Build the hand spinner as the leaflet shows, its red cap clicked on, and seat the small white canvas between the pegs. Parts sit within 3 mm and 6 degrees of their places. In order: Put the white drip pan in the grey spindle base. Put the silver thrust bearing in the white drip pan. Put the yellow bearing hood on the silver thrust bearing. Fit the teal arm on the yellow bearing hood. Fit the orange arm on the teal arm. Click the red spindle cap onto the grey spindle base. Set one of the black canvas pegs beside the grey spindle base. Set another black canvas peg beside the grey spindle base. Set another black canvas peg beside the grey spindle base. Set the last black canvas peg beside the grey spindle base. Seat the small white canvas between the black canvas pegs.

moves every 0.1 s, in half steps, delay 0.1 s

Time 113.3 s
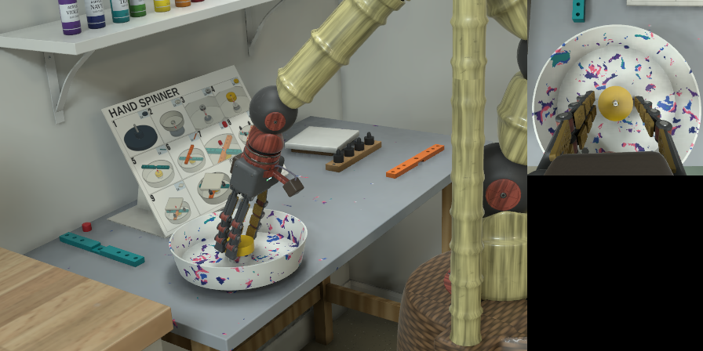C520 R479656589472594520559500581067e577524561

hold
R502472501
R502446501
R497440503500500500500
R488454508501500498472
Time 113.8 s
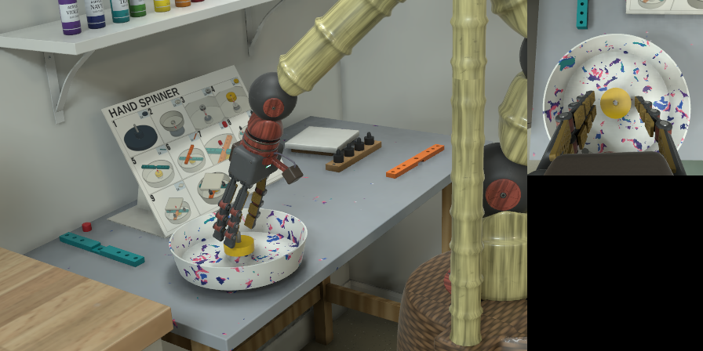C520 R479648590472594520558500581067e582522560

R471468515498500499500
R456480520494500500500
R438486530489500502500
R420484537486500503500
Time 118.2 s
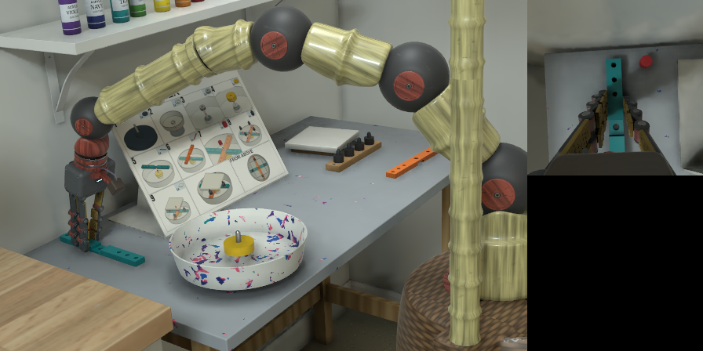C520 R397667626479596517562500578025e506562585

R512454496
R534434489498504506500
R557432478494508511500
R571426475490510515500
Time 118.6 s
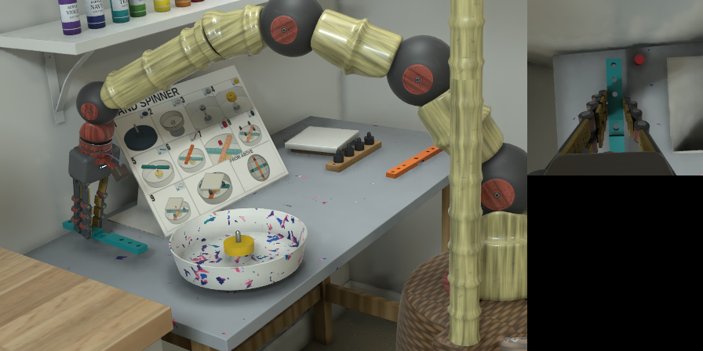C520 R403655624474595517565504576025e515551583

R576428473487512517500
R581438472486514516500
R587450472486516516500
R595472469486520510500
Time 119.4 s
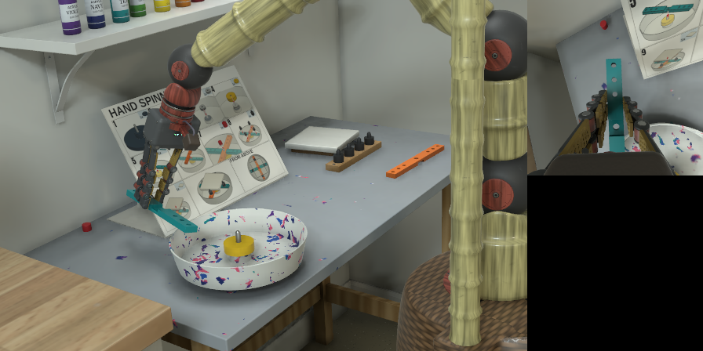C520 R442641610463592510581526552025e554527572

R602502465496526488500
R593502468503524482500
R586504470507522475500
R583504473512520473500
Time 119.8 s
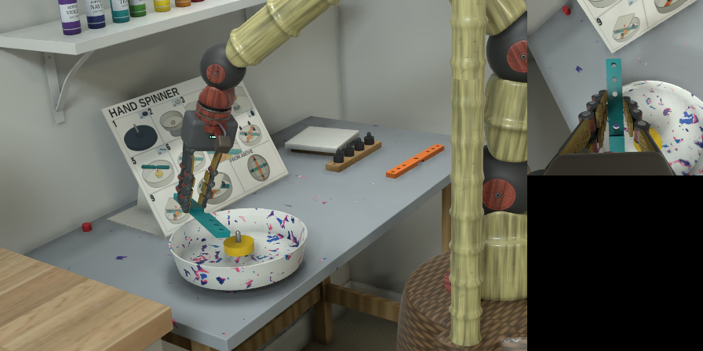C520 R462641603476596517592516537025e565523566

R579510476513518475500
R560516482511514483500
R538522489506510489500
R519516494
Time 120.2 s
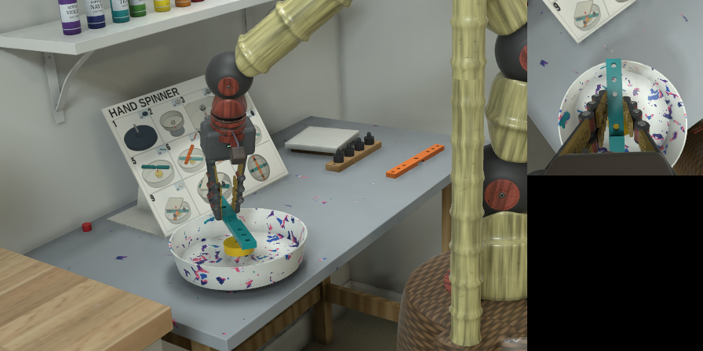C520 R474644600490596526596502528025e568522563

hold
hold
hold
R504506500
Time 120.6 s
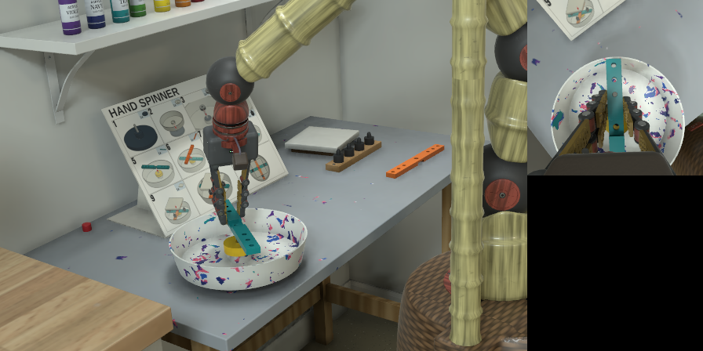C520 R475645599492596527596500527025e568523563

R504512500
R503516499
R502518501
R503524499
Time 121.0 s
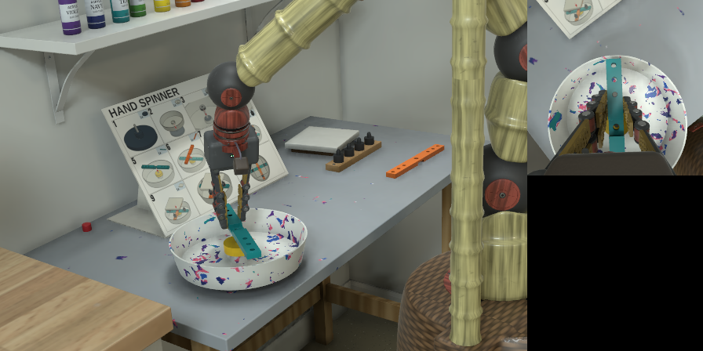C520 R475648599492596527596501527025e567523563

R503534499500500500500
R504532500
hold
hold
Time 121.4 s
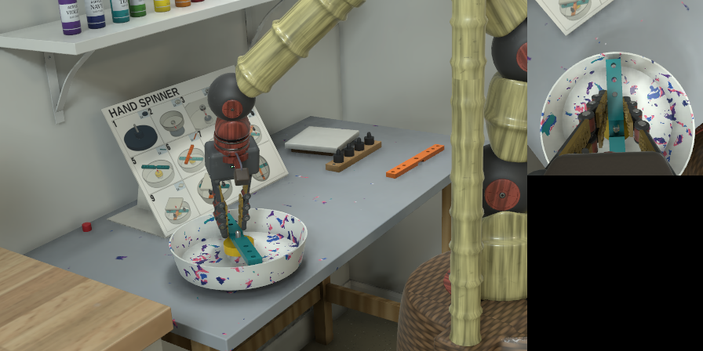C520 R475652599492596527596500528025e564524564

R503500499498500499510
hold
hold
hold
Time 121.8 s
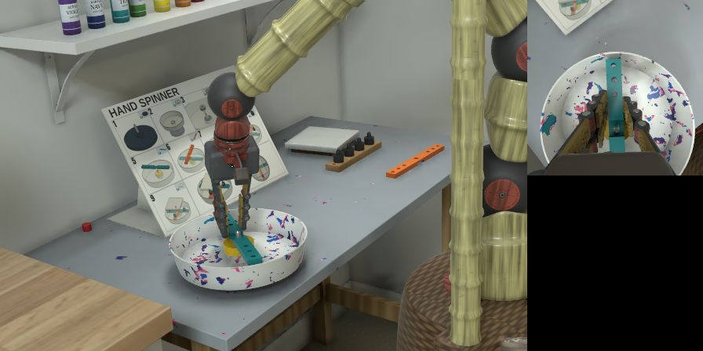C520 R475652599492596527596500528025e564524564

R503500499500500500500
R503500499
hold
hold
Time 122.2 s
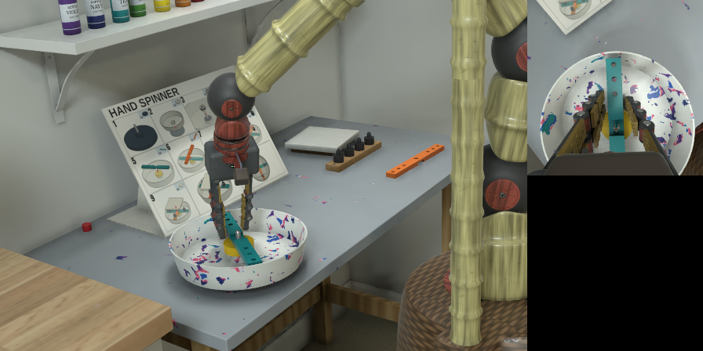C520 R475652599492596527596500528035e564524564

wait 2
R502478501
R506458502500500500504
R516456514499502502500
R529470530497504503500
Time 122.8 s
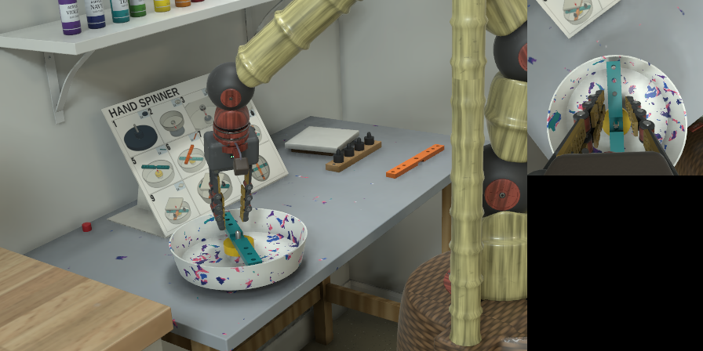C520 R476646600492596526596501527035e568523563

R548474550493508506500
R563476566493510508500
R570480575491512512500
R573486578491514512500
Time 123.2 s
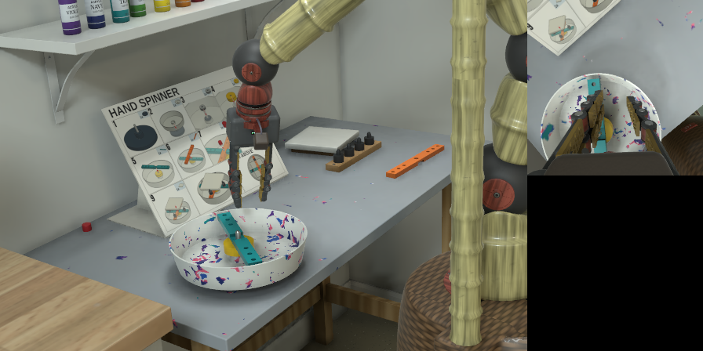C520 R488641613487597521598508520039e580520563

R575492581493514514500
R576496582493516514500
R576498582495518513500
R576500582498518510500
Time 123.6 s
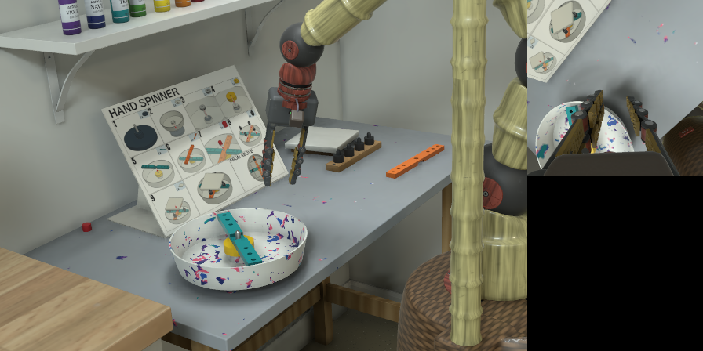C520 R503639630478596517598520508039e587520561

R576502582500518504500
R576504582502520501500
R576506582503522499500
R576508582503524499500
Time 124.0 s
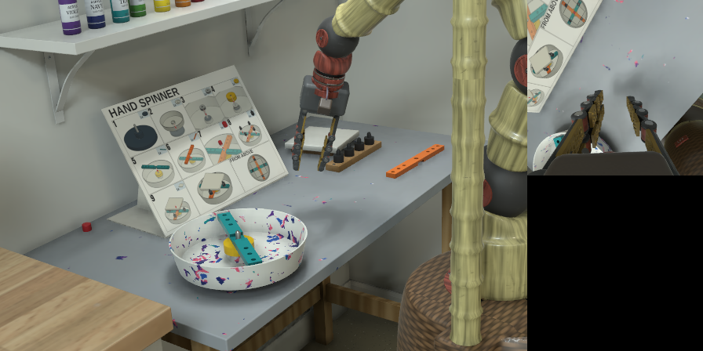C520 R519640648478596520597524494039e587520562

R576510582503524497500
R576510582503522497500
R575512581503522497500
R576514582503522499500
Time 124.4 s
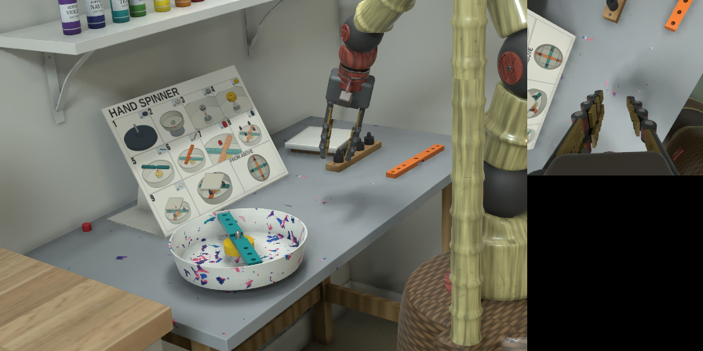C520 R534641665482595524595524478039e585520569

R576516582503522499500
R575516581503522499500
R573520578501522496500
R575520579502522494500
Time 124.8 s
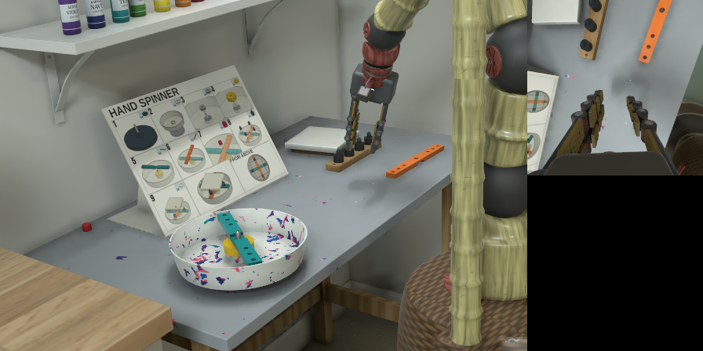C520 R550645682486595527590524464039e584522580

R575522579502522490500
R575524579499522487500
R573526580495522483500
R573526580496520482500
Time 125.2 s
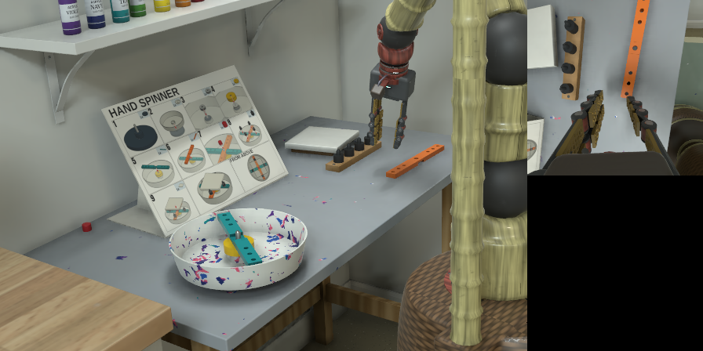C520 R566649699498596526585516449039e584526595

R573526578496520482500
R574528576496518482500
R568530574497516484500
R562532568499514487500
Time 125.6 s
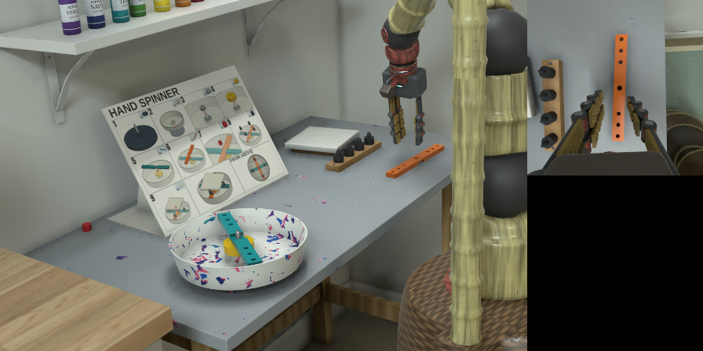C520 R581654715513597522579504438039e584534612

R547528552499510491500
R532522535
R515512518501502496500
R506506507
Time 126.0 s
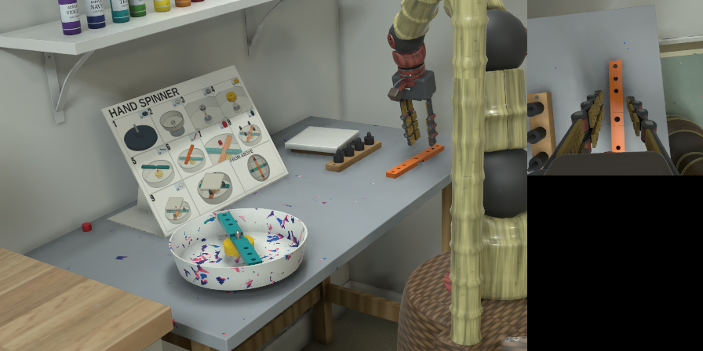C520 R588659723518596520576500434039e585539621

Re495508496
hold
hold
R503518499
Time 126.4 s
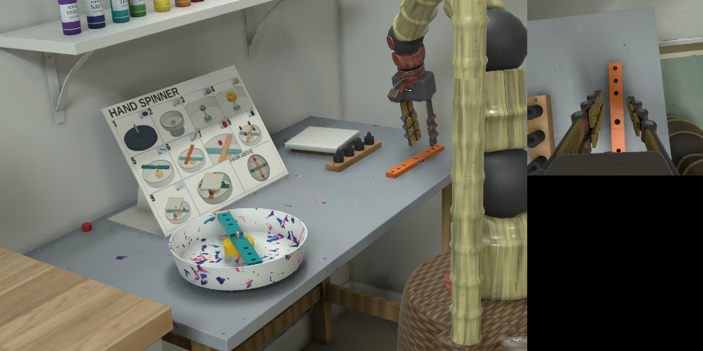C520 R588659724518596521575500434039e585539620

R505536498
R505544498
R504534500
R503520499
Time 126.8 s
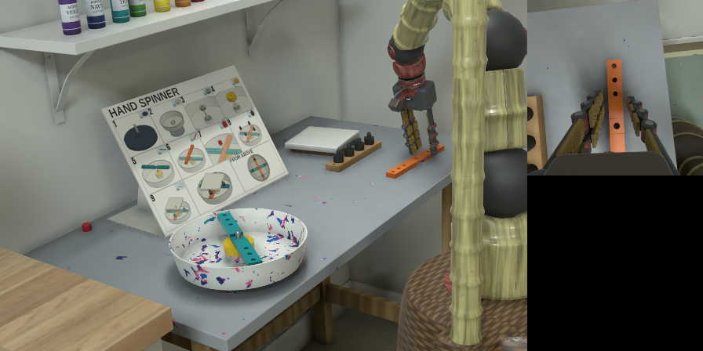C520 R589666723518596520575500434039e585542623

hold
R503502499
R503502499500500500461
hold
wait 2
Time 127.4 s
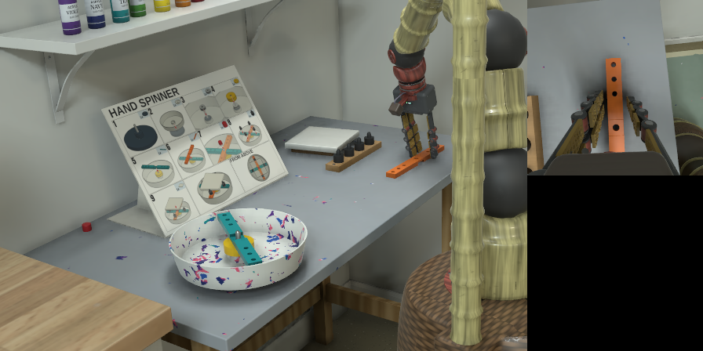C520 R589667723518596521575500434039e585542623

hold
hold
hold
hold
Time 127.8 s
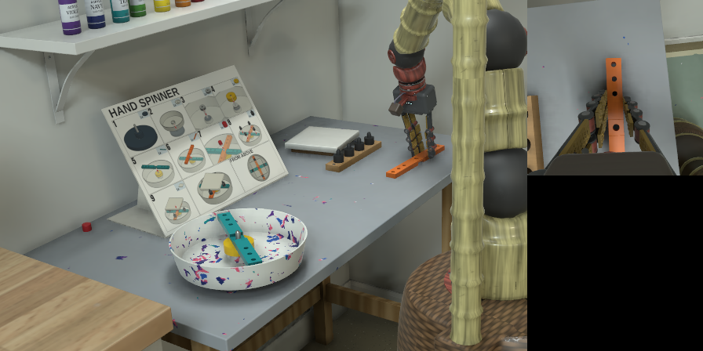C520 R589667723518596521575500434026e585542623

hold
hold
hold
hold
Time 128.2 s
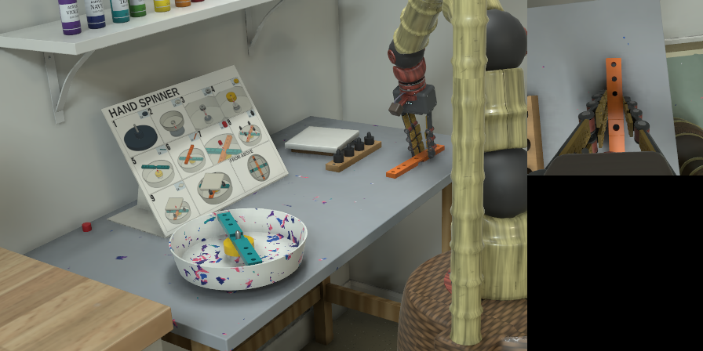C520 R589667723518596521575500434025e585542623

R500478496
R492456488499496502500
R467450462499484504500
R444462437497474508500
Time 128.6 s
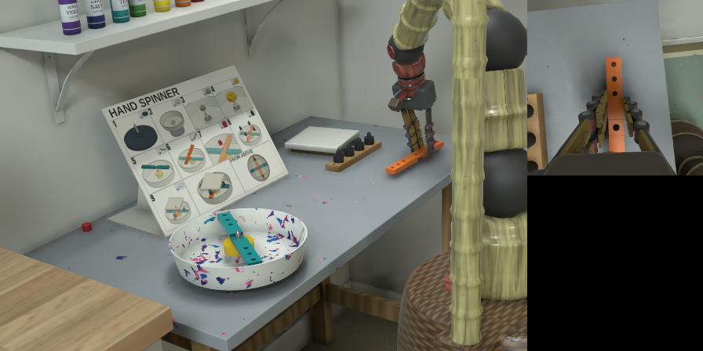C520 R587661721517596521577500436025e584538617

R431468421498468510500
R430468419500464511500
R428470418500460511500
R428472418502456511500
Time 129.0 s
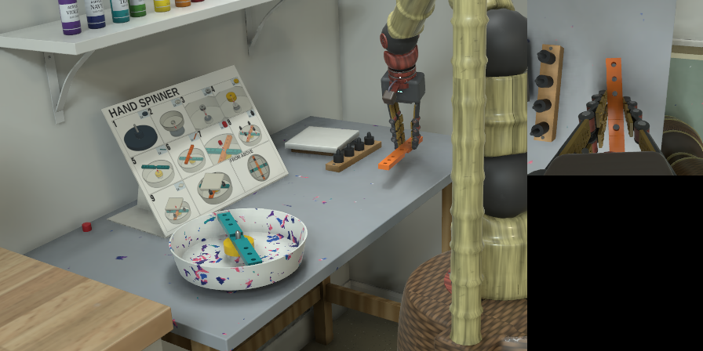C520 R572653705506597525590506457025e583529600

R426474417505454510500
R426474417505452508500
R426474417505450504500
R426476417504450501500
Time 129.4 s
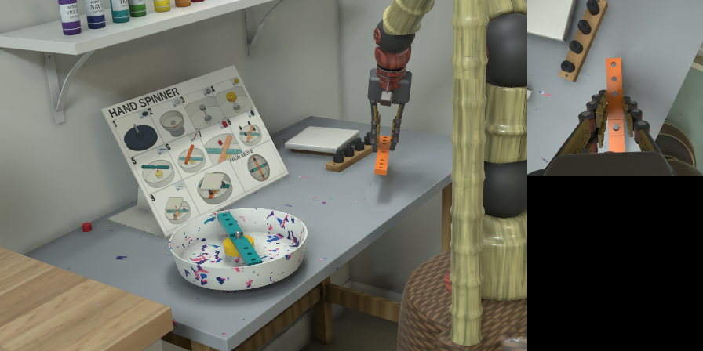C520 R556647687491596528599512491025e584523582

R427478415501448496500
R427480415500448494500
R427482415503446492500
R427482415503446492500
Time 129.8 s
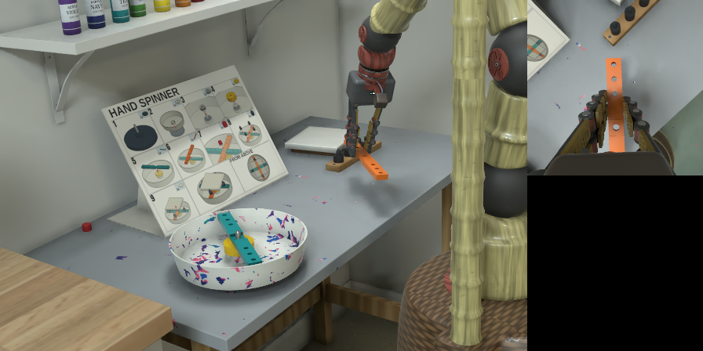C520 R542643671485595527597509523025e585521571

R425484415503444492500
R425486415502444494500
R425488415502444494500
R425488415502446494500
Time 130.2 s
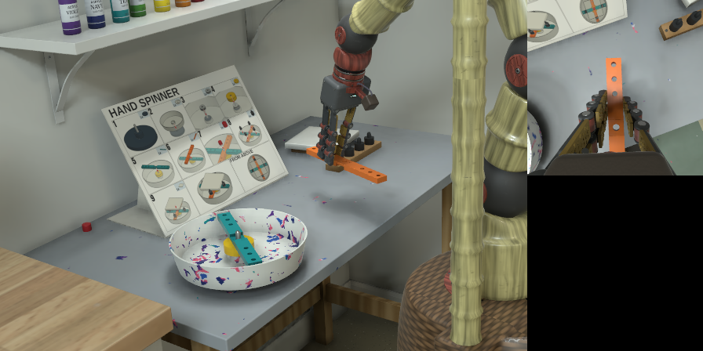C520 R524639651481595523577501564025e589520561

R424490412501446496500
R424490412503446497500
R426492413501446496500
R426494413497446497500
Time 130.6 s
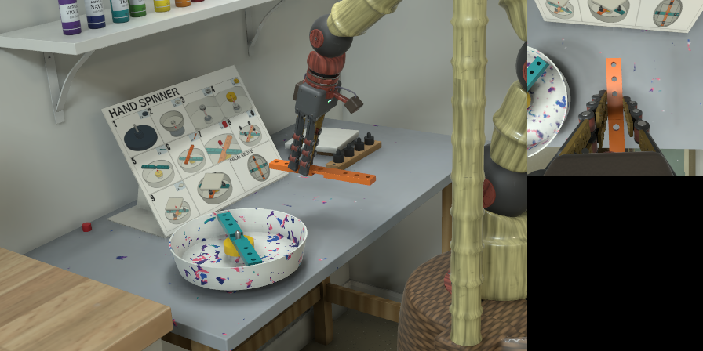C520 R510637634477596518551496586025e590519558

R423496414495448496500
R424500412493450495500
R426502413492452499500
R426506413493454502500
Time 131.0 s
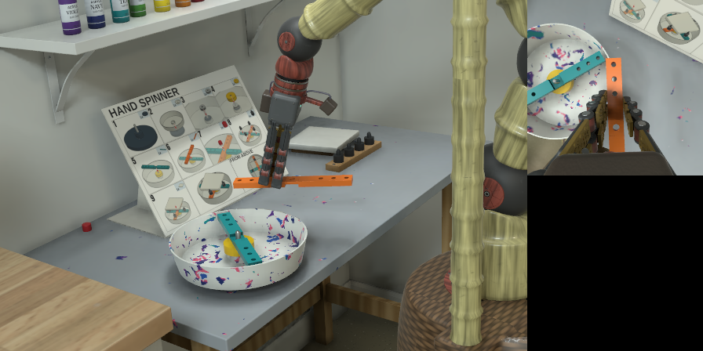C520 R494636616477597508515496599025e587519561

R424510412494458504500
R428516413494462504500
R433520422496468505500
R443528434498474506500
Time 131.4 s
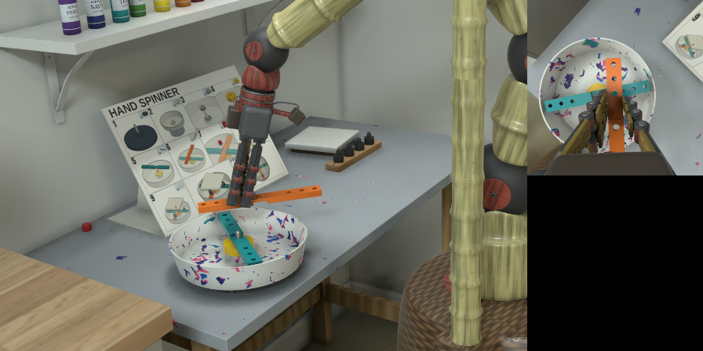C520 R476639595475597495482500598025e576520564

R466536460499484504500
R487538482
R497526497499498502500
hold
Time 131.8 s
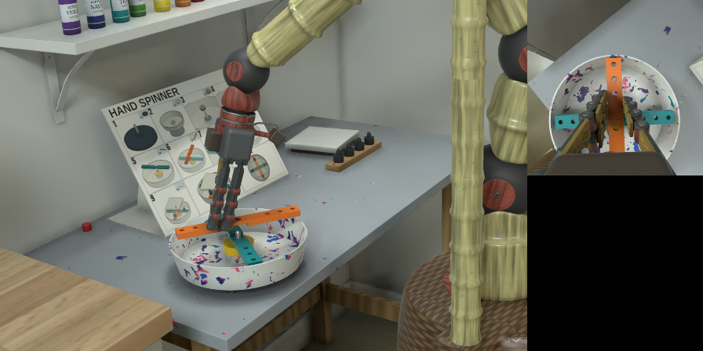C520 R469645588474596493472500596025e571522565

hold
hold
R501502496
R500508494
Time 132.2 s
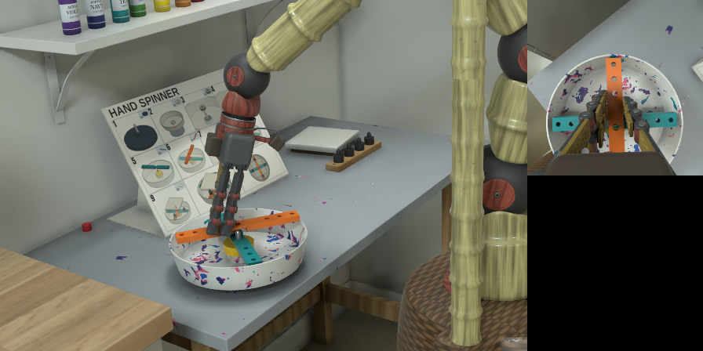C520 R469647588474596492472500596025e570522565

R501510496
R503510499
R503510499
R503512499
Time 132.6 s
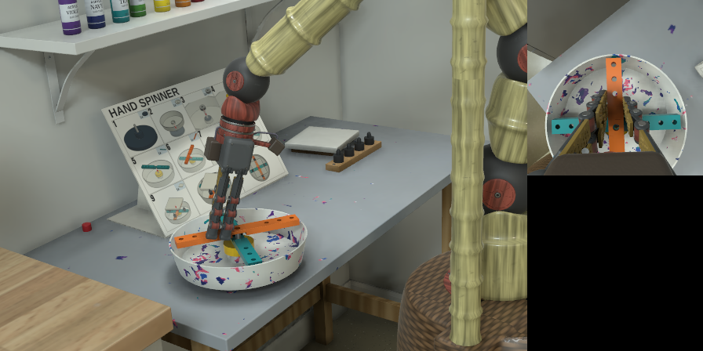C520 R469649587474596492472500596025e569523565

R502512501
R504512501
R504506500
hold
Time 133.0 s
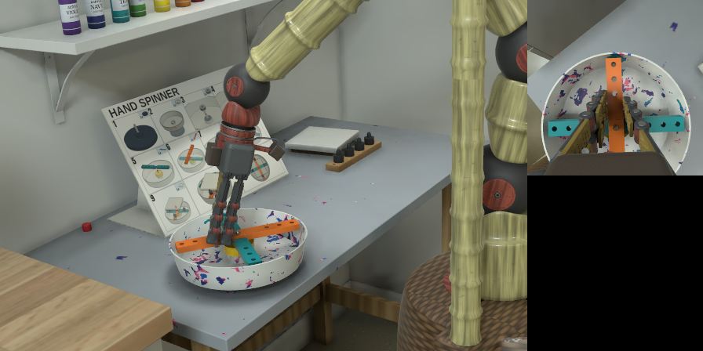C520 R469651587474596492472500596025e568523566

R503500499
R501502498
R500502500
hold
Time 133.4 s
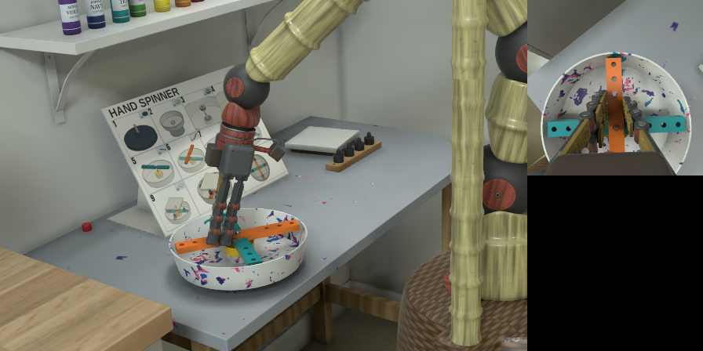C520 R469651587474596493472500596025e568523566

R503500503
R504502501
hold
R503502499
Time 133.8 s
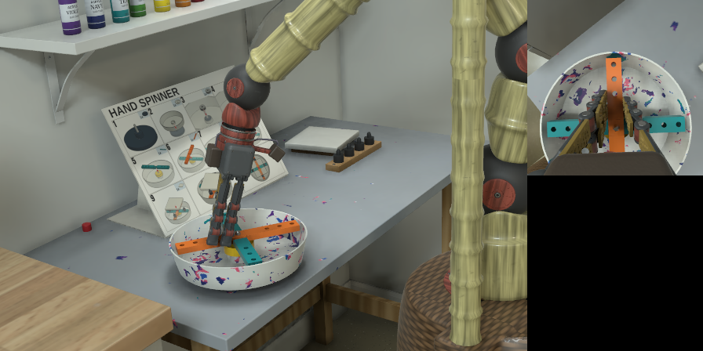C520 R469652587474596492472500596025e568523566

R503502499
R503504499
hold
hold
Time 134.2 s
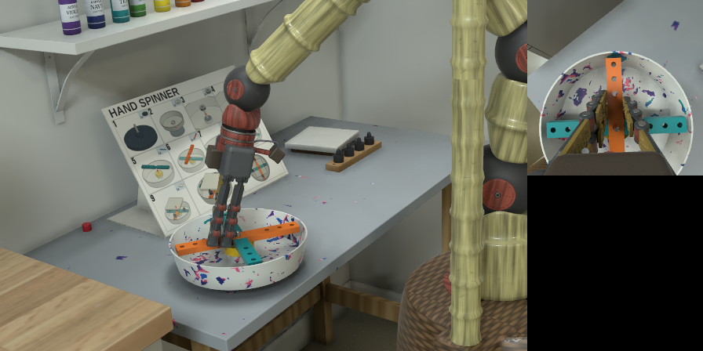C520 R469652587474596492472500596025e568524566

hold
R502500501500500500510
hold
hold
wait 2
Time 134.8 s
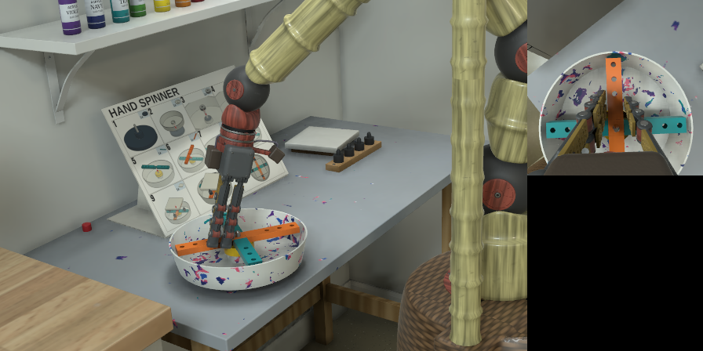C520 R469652587474596492472500596036e567524566

hold
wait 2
R504480500
R501460503499502502497
R482464513499508502500
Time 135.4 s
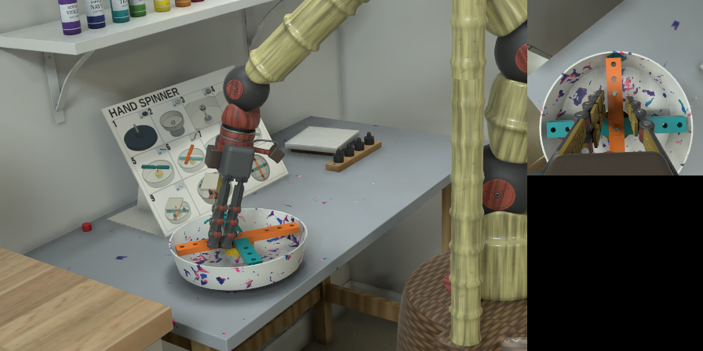C520 R469649587474596492472500596035e570523565

R462482527500516500500
R439488544500526500500
R422486554499534502500
R412492559501536503500
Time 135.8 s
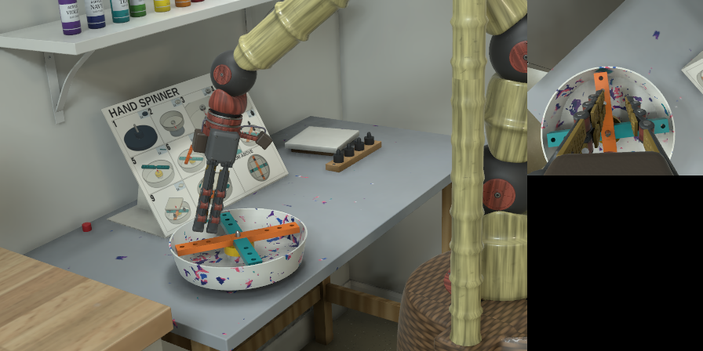C520 R459645594473596496486500599032e560524569

R409500560503536503500
R409510560503534503500
R411516563502534505500
R412522564502532505500
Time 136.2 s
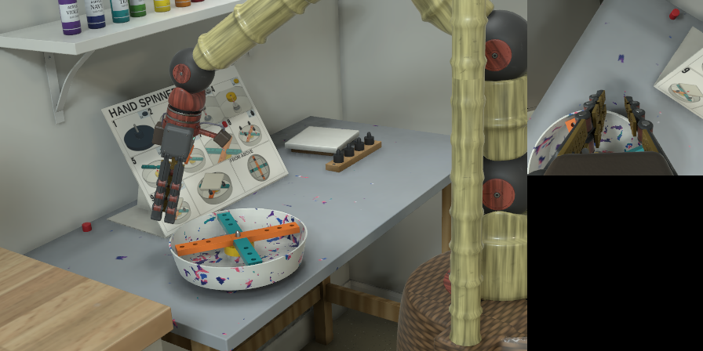C520 R441645606472596503509499600032e548528573

R415524562503532503500
R415530562504532501500
R415532562506534502500
R418532566506536502500
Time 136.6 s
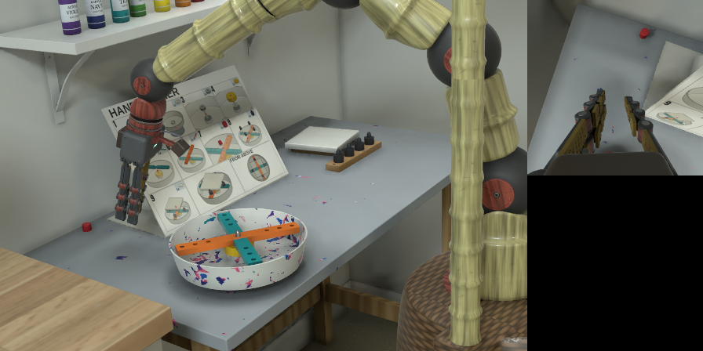C520 R422650619474596511533498594032e530539580

R422530567506538502500
R426530568503542503500
R432528569500544504500
R446524565498544506500
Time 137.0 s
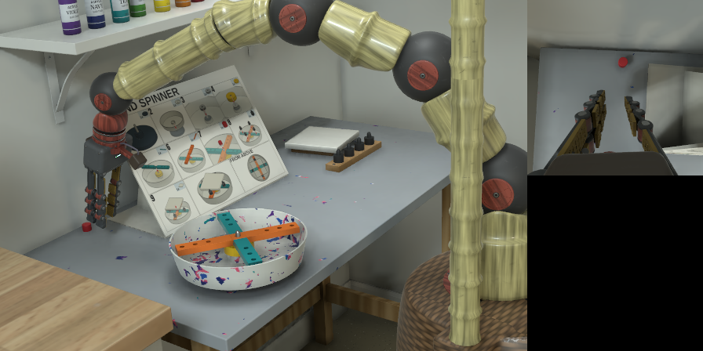C520 R402658636479595521562496579032e508559588

R460520558497540508500
R472512541499530508500
R484506526500520506500
R493502512500512504500
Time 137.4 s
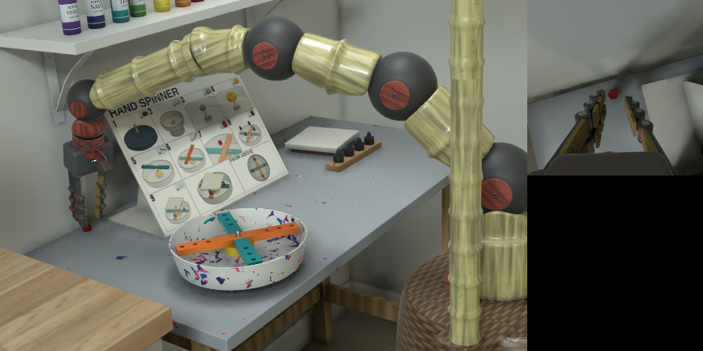C520 R394661646482595524579499561032e502569593

hold
hold
hold
hold
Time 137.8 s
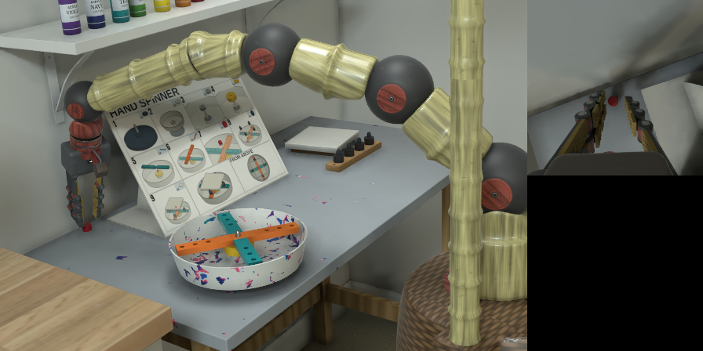C520 R393662648482595526582500557032e501570593

hold
R503498499
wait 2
R498508499
R496516500
R496524500
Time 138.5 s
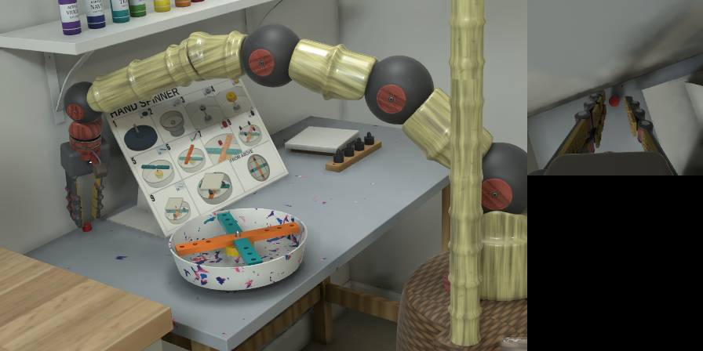C520 R392663647482595526582500557032e500572593

R500520500
R503512499
hold
R504500500
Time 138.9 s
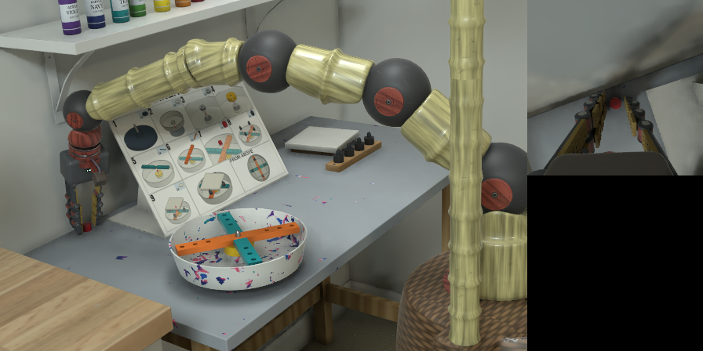C520 R392666647482595526582500557032e500573594

R504500500500500500468
hold
hold
hold
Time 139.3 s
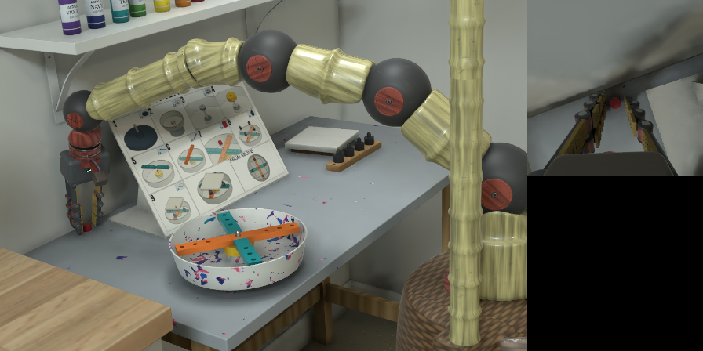C520 R392666647482595526582500557032e500573594

hold
hold
hold
hold
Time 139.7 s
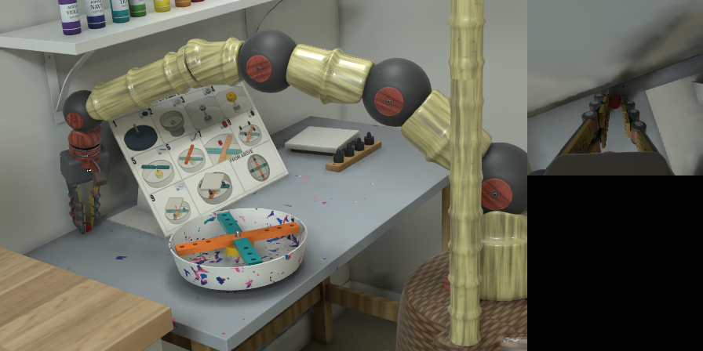C520 R392666647482595526582500557019e500573594

hold
hold
hold
hold
